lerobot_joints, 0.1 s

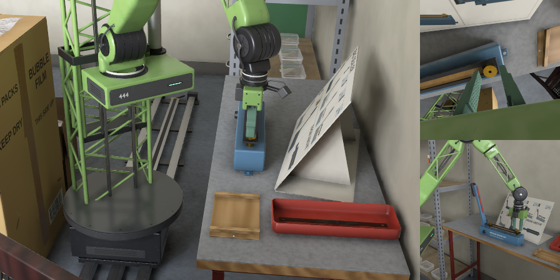R joints 0 34 110 0 36 132, 792 0 99, 0 0 -100, 75 -66 0, 38. Torso joints 560. Base. Camera 1802 -841 757, -72 51 -46, 57 82 2
{"j1.pos": 0.0, "j2.pos": 34.0, "j3.pos": 110.1, "j4.pos": -0.3, "j5.pos": 35.9, "j6.pos": 131.5, "grip.pos": 37, "t1.pos": 559.8, "forward.pos": 0.0, "left.pos": 0.0, "turn_left.pos": 0.0}

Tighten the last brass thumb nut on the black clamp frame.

{"j1.pos": -0.1, "j2.pos": 31.5, "j3.pos": 110.4, "j4.pos": -0.3, "j5.pos": 36.6, "j6.pos": 131.6, "grip.pos": 37, "t1.pos": 559.9, "forward.pos": 0.0, "left.pos": 0.0, "turn_left.pos": 0.0}
